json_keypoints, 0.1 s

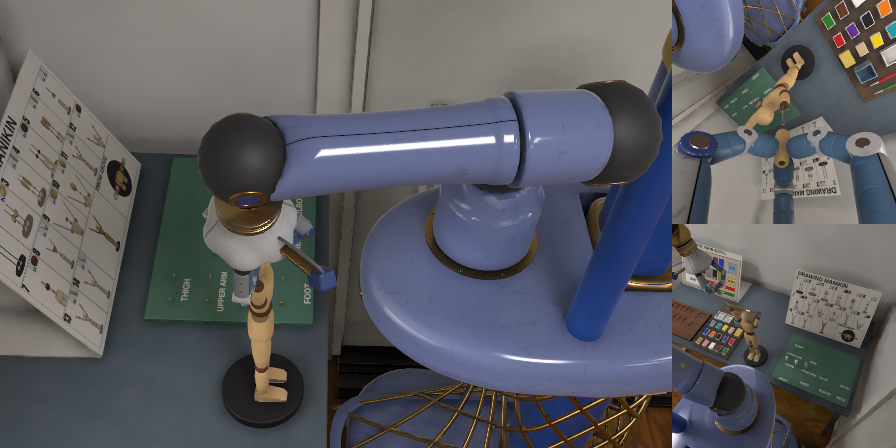R 365 217 435, 1 -36 -93, 93 34 -12, 9, tips 0 -14 131, 10 6 132, -10 5 132. Base. Camera 315 808 1160, -4 -66 -75, -100 1 5
{"arm": {"points": [364.1, 260.1, 547.0, 352.1, 212.0, 436.8, 378.8, 221.7, 433.4], "thumb": [0.0, -13.9, 131.4], "index": [10.0, 5.5, 131.6], "middle": [-10.2, 5.5, 131.9]}, "base": [0.0, 0.0, 0.000]}

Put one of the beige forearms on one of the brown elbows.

{"arm": {"points": [363.2, 254.1, 532.6, 356.5, 207.7, 421.7, 375.1, 214.7, 419.5], "thumb": [0.0, -7.4, 127.3], "index": [0.7, 0.3, 124.4], "middle": [-1.1, -0.3, 124.9]}}
